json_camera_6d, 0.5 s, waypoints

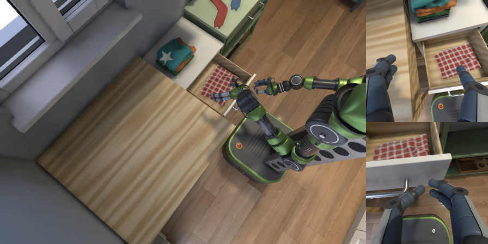R 459 -226 1417, -61 -25 76, 61 -75 24, 7, tips 0 -13 145, 12 11 147, -12 11 147. L 206 -161 1162, -54 -18 82, 76 -52 39, 122, tips 0 70 145, 12 -69 146, -12 -69 146. Base. Camera 1918, 3 -28 -96
{"right": {"position": [0.459, -0.226, 1.417], "rotation": [-0.508, -0.610, -0.609, 0.613, -0.752, 0.242], "gripper": 0.007, "thumb": [0.000, -0.013, 0.145], "index": [0.012, 0.011, 0.147], "middle": [-0.012, 0.011, 0.147]}, "left": {"position": [0.206, -0.161, 1.162], "rotation": [-0.356, -0.834, -0.422, 0.761, -0.521, 0.387], "gripper": 0.122, "thumb": [0.000, 0.070, 0.145], "index": [0.012, -0.069, 0.146], "middle": [-0.012, -0.069, 0.146]}, "base": [0.000, 0.000, 0.000]}

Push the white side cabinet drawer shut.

{"right": {"position": [0.456, -0.227, 1.422], "rotation": [-0.506, -0.609, -0.610, 0.613, -0.752, 0.243], "gripper": 0.008, "thumb": [0.000, -0.013, 0.145], "index": [0.012, 0.012, 0.147], "middle": [-0.012, 0.012, 0.147]}, "left": {"position": [0.206, -0.156, 1.155], "rotation": [-0.376, -0.815, -0.441, 0.745, -0.549, 0.379], "gripper": 0.122, "thumb": [0.000, 0.070, 0.145], "index": [0.012, -0.069, 0.147], "middle": [-0.012, -0.069, 0.147]}, "base": [0.000, 0.000, 0.000]}
